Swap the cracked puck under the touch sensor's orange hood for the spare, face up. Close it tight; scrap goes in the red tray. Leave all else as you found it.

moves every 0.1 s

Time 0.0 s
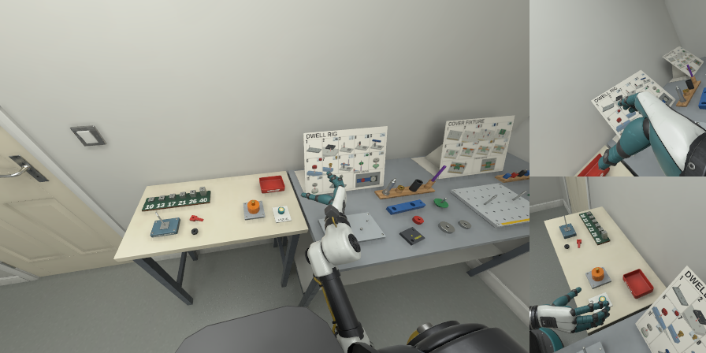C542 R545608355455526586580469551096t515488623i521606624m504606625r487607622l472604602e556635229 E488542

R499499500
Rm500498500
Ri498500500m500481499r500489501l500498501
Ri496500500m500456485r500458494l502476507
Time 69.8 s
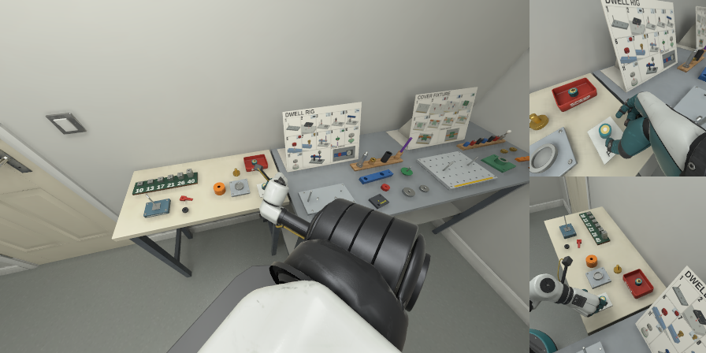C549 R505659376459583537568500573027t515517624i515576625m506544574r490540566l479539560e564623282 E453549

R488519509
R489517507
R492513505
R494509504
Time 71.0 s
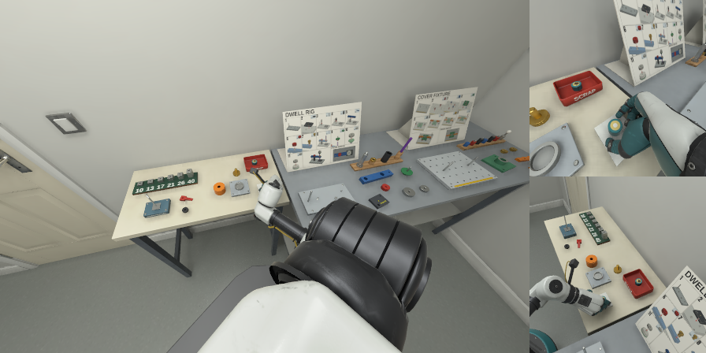C549 R501667379460583537568500573027t515517624i515576625m506544574r490540566l479539560e555628281 E453549

hold
hold
Rt500511500i500490500
Rt500505500i500496500m500500499l500500499
Ri500497500m499500500l500501500
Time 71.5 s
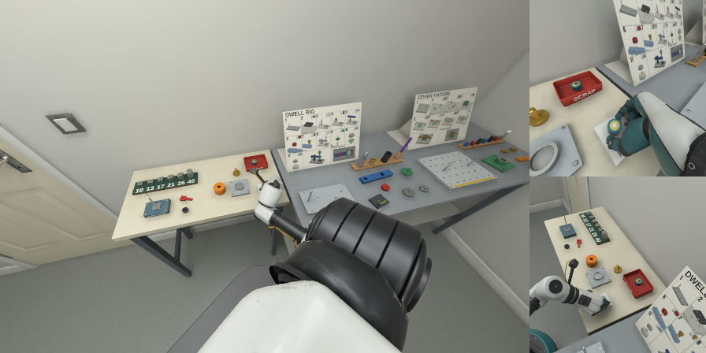C549 R501667379460583537568500573018t515524624i515570625m506544574r490540566l479539560e555628281 E453549

Rt500504500i500496500m499500500
Rt500504500m500500501
hold
Rt500503499i500496499m501500500l500499500
Rt501509497i501490497m500500497r500500498l500500498
Rt501515496i502484495r500500497
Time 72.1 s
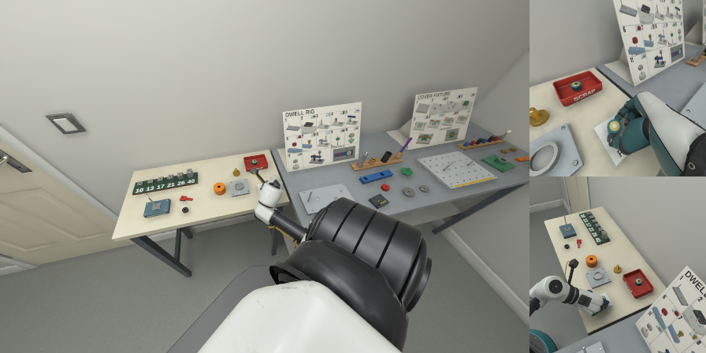C549 R501667379460583537568500573014t515526624i515566625m506544573r490540565l479539559e555628281 E453549

Rt501516495m500500497l501500497
R499493500t501517496i502485496m500500497r500500497l501500497
R499483500500499500500m500500497r500500497
R495473500500498500500m500500497l500500498
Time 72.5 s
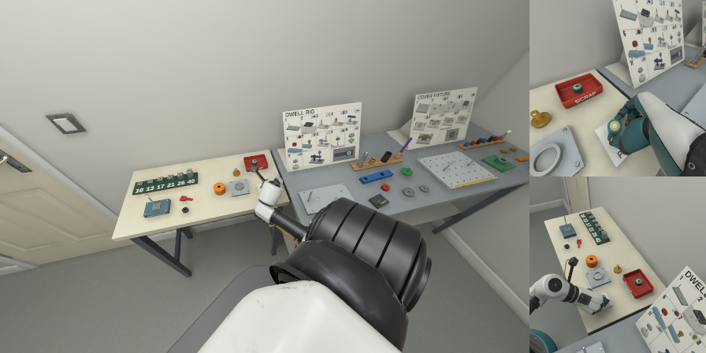C549 R501663379459583537567500574013t515528624i515567625m506544569r490540561l479540556e556627282 E453549

R487467499500496500500i502484495m500500497r500500497l500500498
R473472500500494500500
R458484501500492500500t501514496m500500497r500501497l500501498
R451496501500490500500
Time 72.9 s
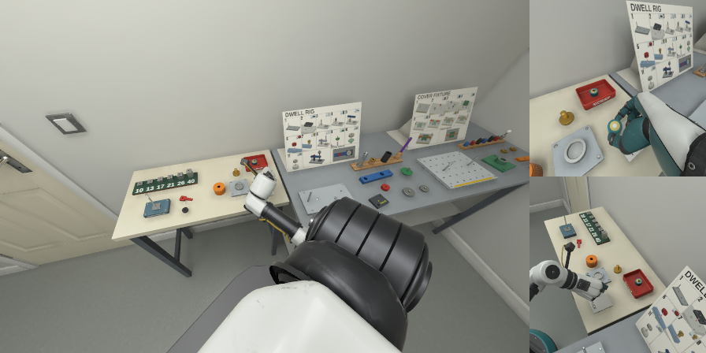C549 R492655379457583534562500578013t515528624i515566625m506544567r490540559l479540554e550629284 E453549

R451500501500490500500i503485496m500500497r500501498l500501498
R458502501500491500500
R465504500500493500500t502515496m500501498r499501498l500501498
R474508500500494500500
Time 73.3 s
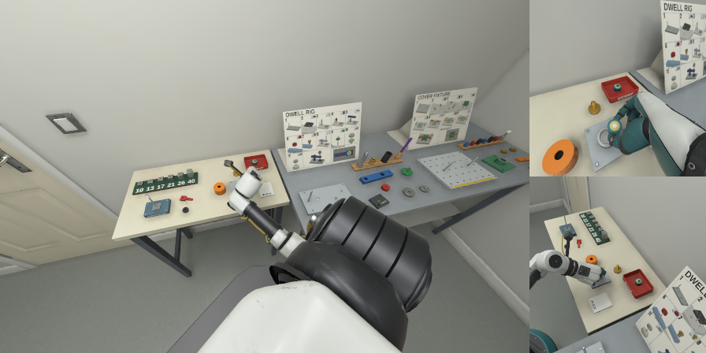C549 R474657380453584528551500586013t515527624i516566625m506544563r490541556l478541551e534632282 E453549

R483512499501496500500
R492511499501497500500i501484495r500502499
hold
R499500499
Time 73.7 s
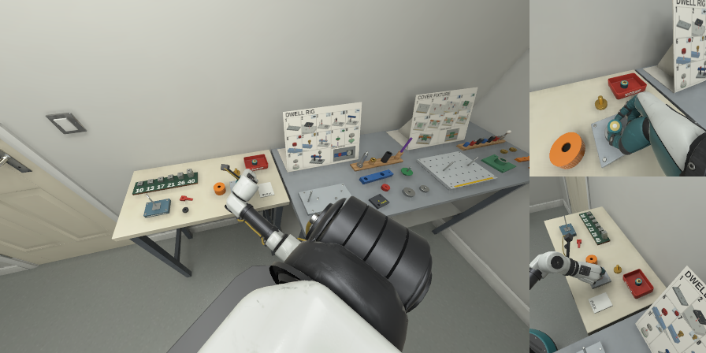C549 R471660380452583527548500588013t515527624i515566625m506545563r490543555l478542551e530633281 E453549

hold
hold
R499503499
R499507499t501514496i502485496
R500508499
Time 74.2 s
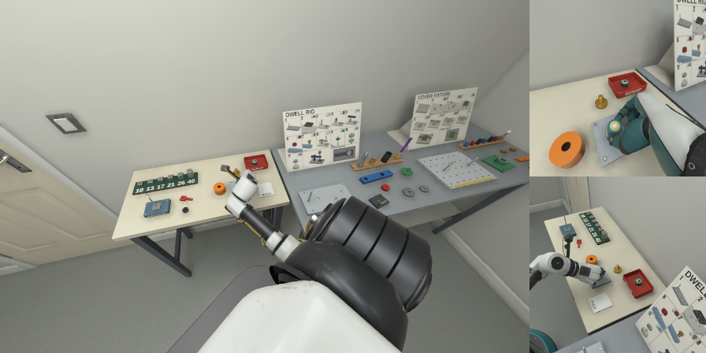C549 R470662380452583527548500588013t515527624i515566625m506545563r490543555l478542551e530633281 E453549

R500506500
R500503500i502486496
hold
hold
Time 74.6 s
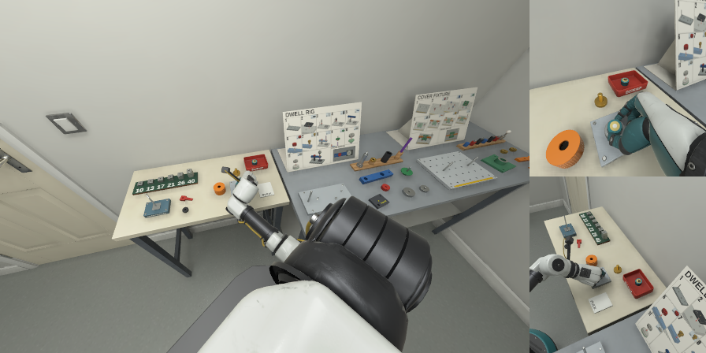C549 R470664380452583527548500588013t515527624i515566625m506545563r490543555l478542551e530633281 E453549

Rt500507498i501493498
Rt500499500i500500501
Rt500498500i500502500
Rt500497500i500505500
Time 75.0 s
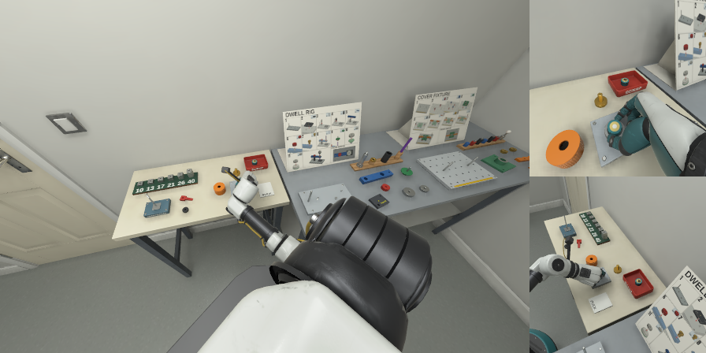C549 R470664380452583527548499588016t515525624i515567625m506545563r490543555l478542551e530633281 E453549

Rt501494500i500508500m500500502r500499502l500499501
R499498499t501494500i500509500m500500506r500498506l501498505
R499486501t500496500i500504500r500498504l500499504
R499475505500501501500m500500506r500499507l501498504
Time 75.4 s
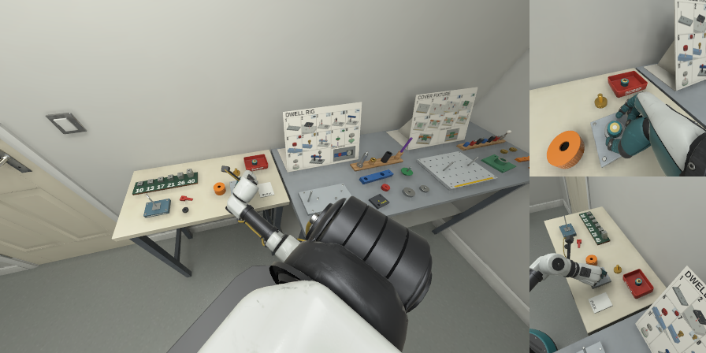C549 R470661380452583527548500588026t515519624i515575625m506544568r490541560l478540555e530633281 E453549

R499475519m500500505r500499505l500499504
R498483531501502501500m500499505r500499505l501499504
R498492538501502502500r500500502
R498497535501502502500r500500501
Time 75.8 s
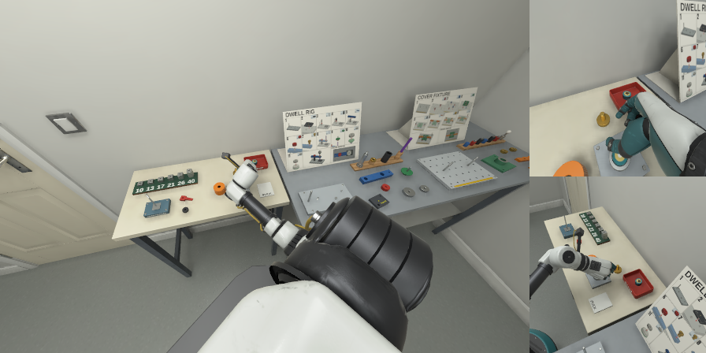C549 R470656392450582529550500586025t515519624i515575625m506543574r490540565l479539559e529630291 E453549

R499499529r500500501l500500501
R499499523501501501500
R499499513
R500498504
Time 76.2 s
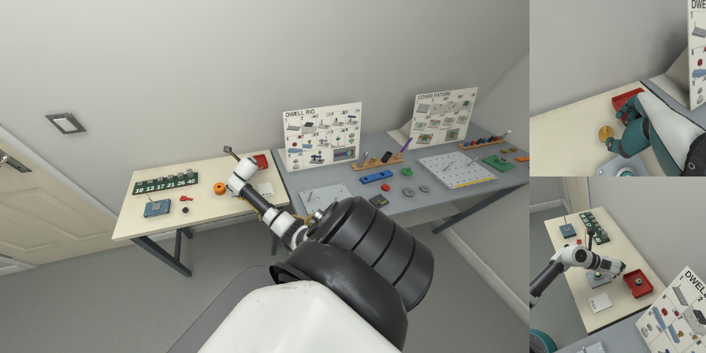C549 R470656400450581529551501586025t515519624i515575625m506543574r490540566l479539560e526628298 E453549

hold
hold
hold
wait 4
R494507501t500505500i500496500
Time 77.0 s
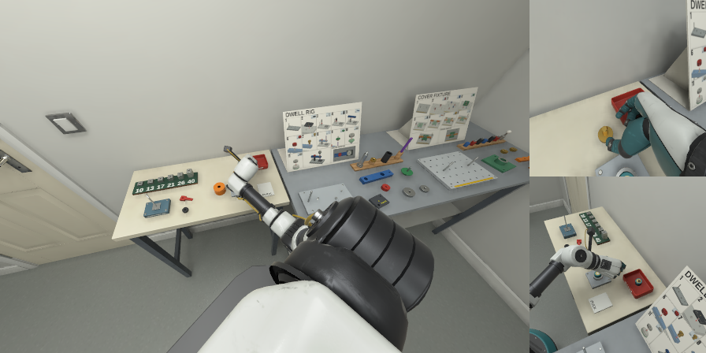C549 R470656400450581530551500586025t515519624i515575625m506543574r490540566l479539560e526628298 E453549

R489514503
R487518505i500496500
R489515505t500501500i500499500
R492512504t501506499i501494499m500500499r500500499l500501499
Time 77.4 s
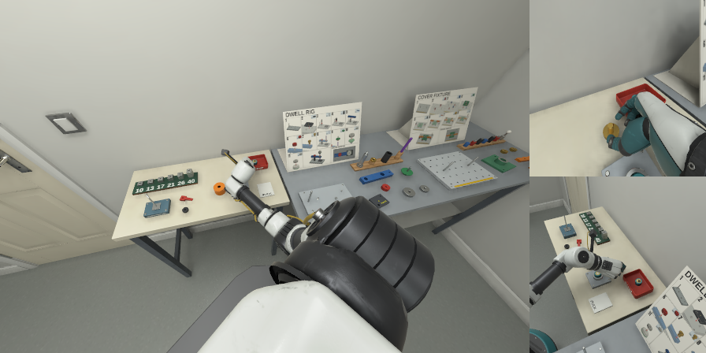C549 R466663402450581530551500586019t515523624i515571625m506543574r490540566l479539560e521627298 E453549

R494508502t500502500i500498500m499500500r500500499l500501500
R496504500t501508499i501492499m500500498r500500498l500501499
Rt499500500i499500500m500500501r500500501l501500501
Rt500507499i500493499m500500499r500500499l501500499
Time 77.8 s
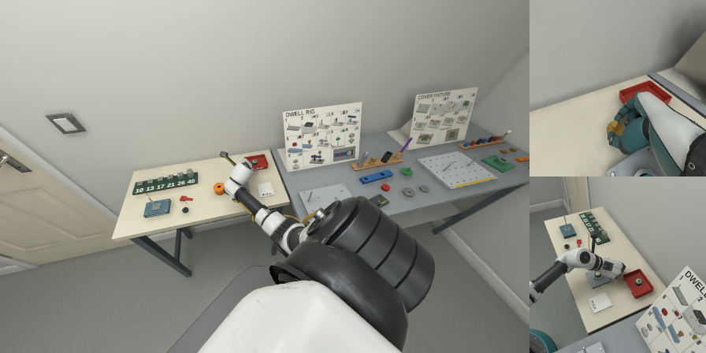C549 R464666403450581530551500586011t516528624i516566625m506543573r490540565l478540559e519627299 E453549

Rt499496501i499503501m500500502r500500501l500499501
hold
Rl500500501
Ri500502500
R501498500
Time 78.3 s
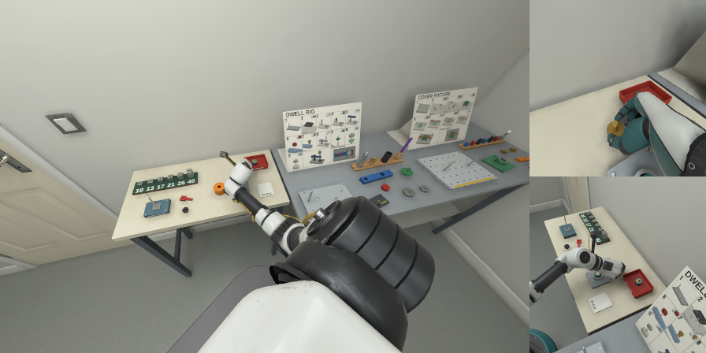C549 R464665403450581530551500586015t515526624i515568626m506543574r490540566l479539560e519627299 E453549

hold
hold
hold
Rt501507500i500494500
Rt501512500i501489500
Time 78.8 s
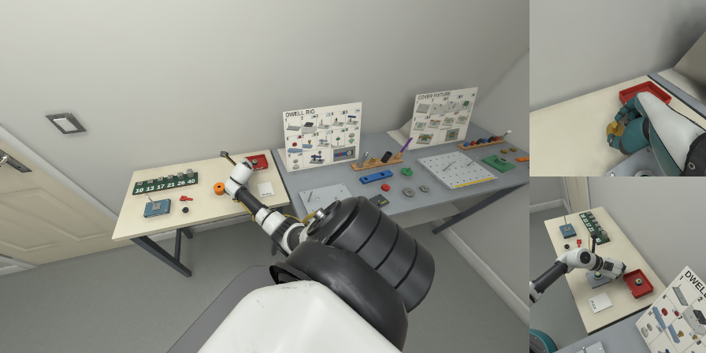C549 R464665403450581530551500586015t515526624i515568625m506543574r490540566l479539560e519627299 E453549

Rt500505500i500494500
Rt500507498i500494498m500500499r500500499l500500499
Rt501512496i502489496m500500497r500500497l500500497
Rt502518494i503484494l501500497
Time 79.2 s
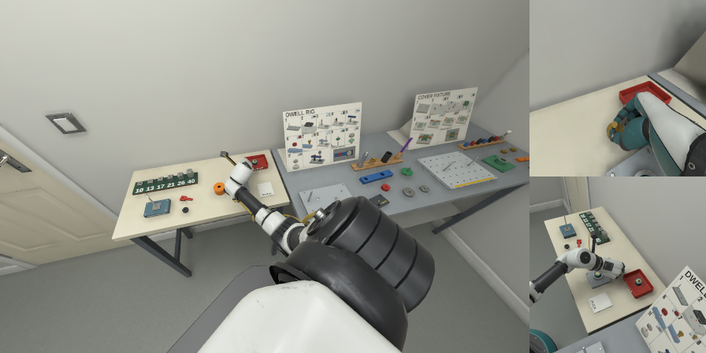C549 R464665403450581530551500586002t515535624i516560625m506543574r490540565l479539559e519627299 E453549

R500496499m500500497r500500497
R500488499m500500497r500500497l501501498
R500479498m500500497l500500498
R500468497m500500497r500500497l500500498
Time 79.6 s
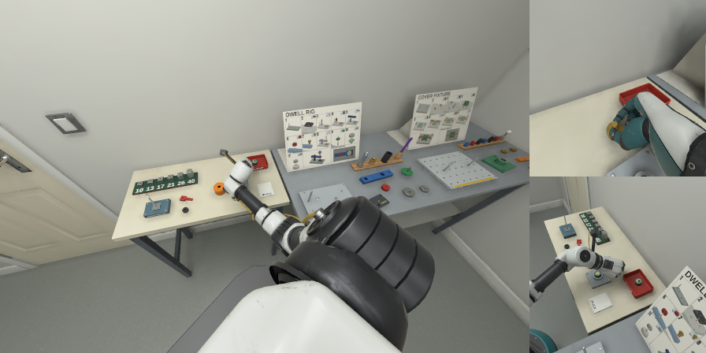C549 R464662403450581530551500586001t515536624i517559625m506544570r490540561l479540556e519627299 E453549

R501461493m500500497r500500497l500500498
R505468480500499500500
R510482465m500500497r500501497l500501498
R512495458500498500500
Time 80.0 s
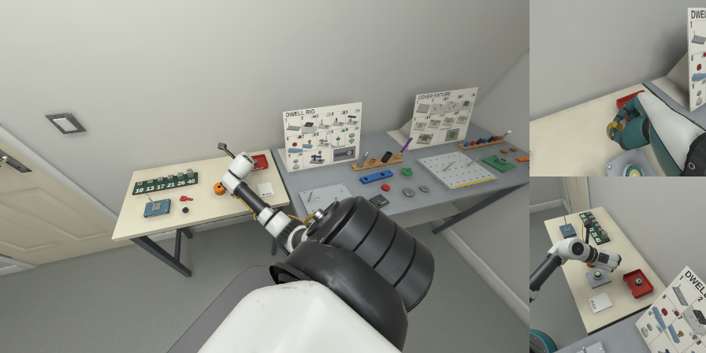C549 R466651396450581529551500586001t515536624i517559625m507544567r491540558l479540553e524628296 E453549

R510498461m500500497l500501498
R508501467
R506502473500499500500m500501498r499501499l500501499
R505506479
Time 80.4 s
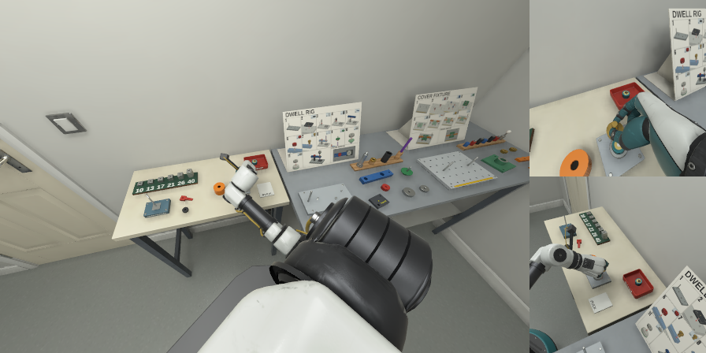C549 R470652384449581529550500587001t515536624i517559625m507544564r490541557l478541552e530632286 E453549

R503507485
R502505492r500502499
R500501497
hold
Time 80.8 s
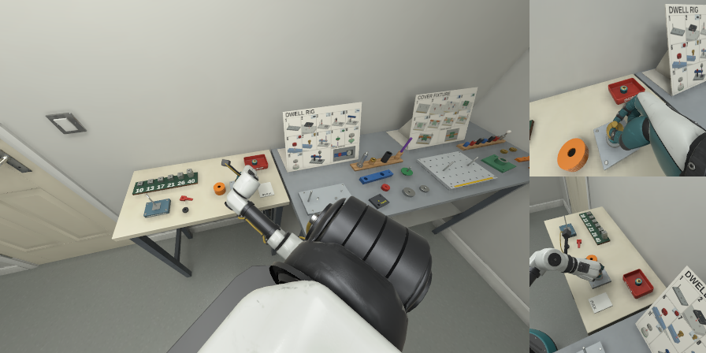C549 R471654380449581529549500587001t515536624i517559625m507545563r490543556l478542551e532633282 E453549

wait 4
R499499499
hold
hold
hold
R499503498
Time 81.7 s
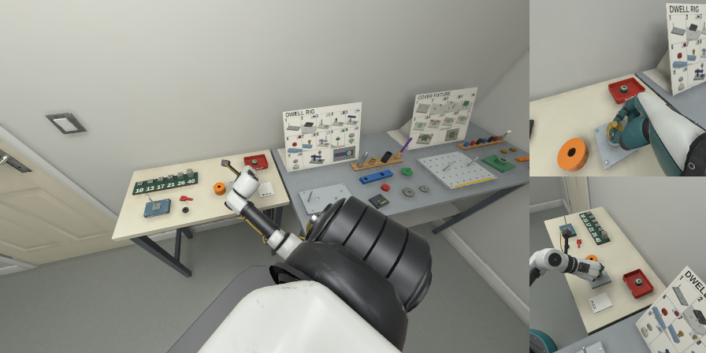C549 R470654380449581529549500587001t515536624i517559625m507545563r490543556l478542551e532633282 E453549

R499507497
R499509497t503515495
R499506499
R500504499
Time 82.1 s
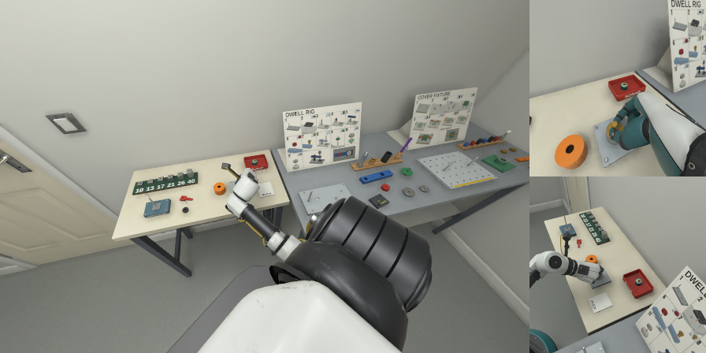C549 R470658379449581528549500587001t516536624i517559625m507545563r490543556l478542551e531633281 E453549

hold
hold
hold
R499499499500499500500t501508498i500493498
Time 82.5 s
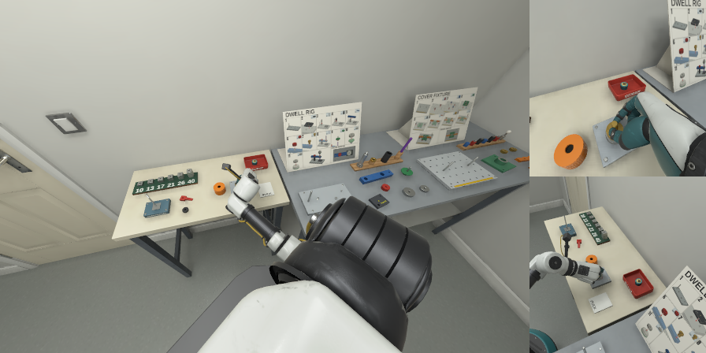C549 R470658379449581529549500587001t516536624i517559625m507545563r490543556l478542551e532633281 E453549

Rt499500500i500499500
Rt500498500i500502500
Rt500496500i500504500
Rt500488500i500511500m500500502r500499502l500499501
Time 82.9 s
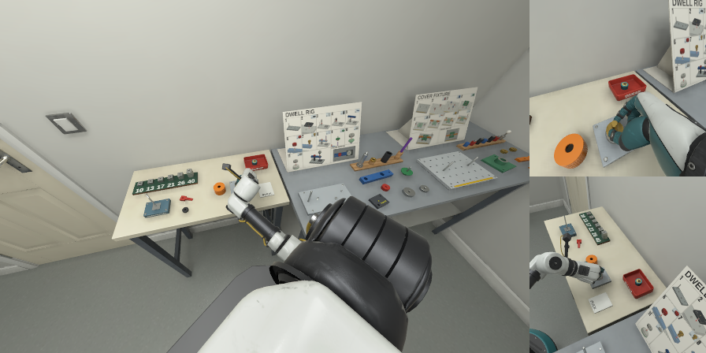C549 R470658379449581528548500588006t516533624i516563625m507545563r490543556l478542551e532633281 E453549

R499496500500499499500t500475500i500525500m500499505r500496504l500498504
R497485500501493496500t499475500i499523500m500500506r500499505l500499503
R494475500502485493500i499516500m500500506r500499503l501499506
R489476499503476490500m500500506r500500506
